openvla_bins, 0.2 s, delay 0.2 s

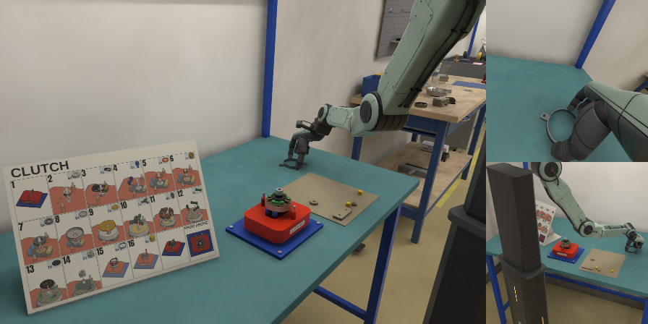R 201 -5 1474, -27 90 34, -18 -39 90, 49, tips 19 8 148, 19 101 148, 8 52 82, -13 48 74. Base. Camera 587, 3 -92 -39

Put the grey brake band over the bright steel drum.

128 122 125 128 128 128 76 128 128 128 128 129 128 128 128 127 128 129 127 128 128 128
